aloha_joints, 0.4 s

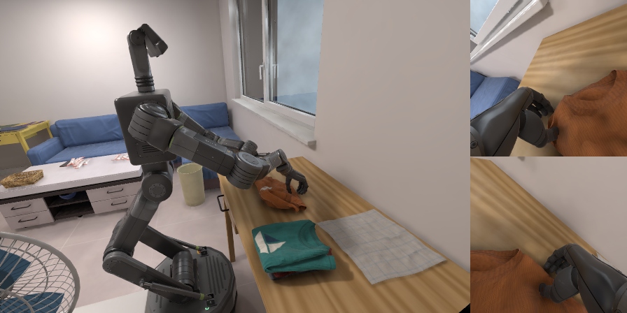R joints 59 20 -81 68 31 -55 62, 589 -95 777, -2 0 -100, 100 1 -2, 30, tips 14 24 125, 21 69 125, 4 68 125, -12 69 121, -28 73 109. L joints 41 15 -63 85 9 -99 98, 480 98 776, -5 -4 -100, -71 -71 6, 30, tips 16 -23 124, 21 -69 125, 4 -68 125, -12 -69 122, -27 -73 109. Torso joints 337. Base. Camera 133 -915 1362, 19 90 -39, 97 -23 -7
[0.716, 0.261, -1.106, 1.484, 0.155, -1.728, 1.718, 0.32, 0.016, -0.023, 0.124, 0.021, -0.069, 0.125, 0.004, -0.068, 0.125, -0.012, -0.069, 0.122, -0.027, -0.073, 0.109, 1.026, 0.355, -1.418, 1.191, 0.533, -0.965, 1.086, 0.31, 0.014, 0.024, 0.125, 0.021, 0.069, 0.125, 0.004, 0.068, 0.125, -0.012, 0.069, 0.121, -0.028, 0.073, 0.109, 0.337, 0.000, 0.000, 0.000]

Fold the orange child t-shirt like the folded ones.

[0.708, 0.255, -1.112, 1.488, 0.146, -1.732, 1.727, 0.19, 0.015, -0.029, 0.124, 0.021, -0.061, 0.125, 0.004, -0.060, 0.125, -0.012, -0.061, 0.122, -0.028, -0.065, 0.109, 1.013, 0.366, -1.420, 1.215, 0.513, -0.971, 1.106, 0.16, 0.015, 0.032, 0.125, 0.021, 0.063, 0.125, 0.004, 0.060, 0.125, -0.012, 0.061, 0.121, -0.028, 0.065, 0.109, 0.337, 0.000, 0.000, 0.000]
